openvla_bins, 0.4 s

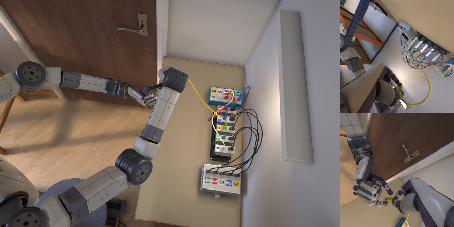R -14 -110 1085, 11 42 90, -36 -83 43, 0, tips 15 41 124, 17 54 125, 7 46 63, -10 43 56, -22 42 51. L -36 -93 1105, 93 -37 -5, -34 -88 33, 9, tips 15 -29 124, 15 -65 125, 6 -43 73, -10 -40 66, -21 -40 59. Base. Camera 2000, 4 -40 -91

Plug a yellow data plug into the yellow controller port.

165 117 154 134 174 145 0 128 129 127 128 127 128 128 128 128 128 128 128 128 128 128 109 136 129 128 128 128 26 128 128 128 128 128 128 128 128 128 128 128 128 128 128 128 128 128 128
